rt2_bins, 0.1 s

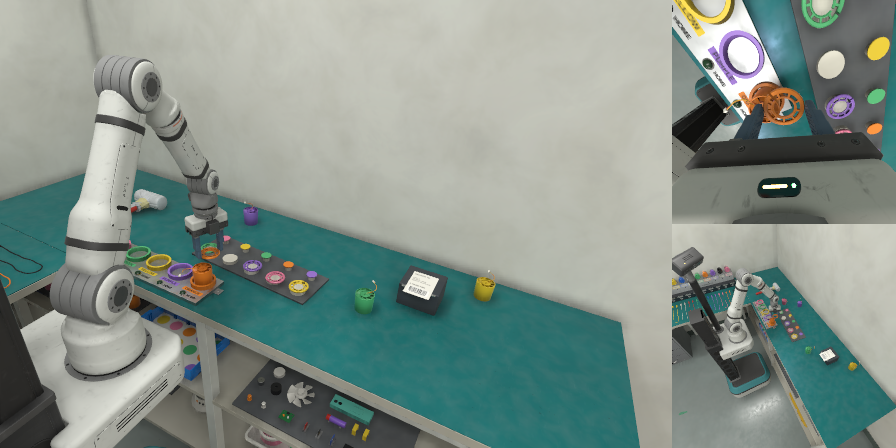R 471 85 106, 0 0 -100, 94 -34 0, 60. Base. Camera -338 -671 807, 80 35 -48, 43 -90 7

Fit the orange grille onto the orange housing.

0 120 127 125 129 128 141 139 128 128 128
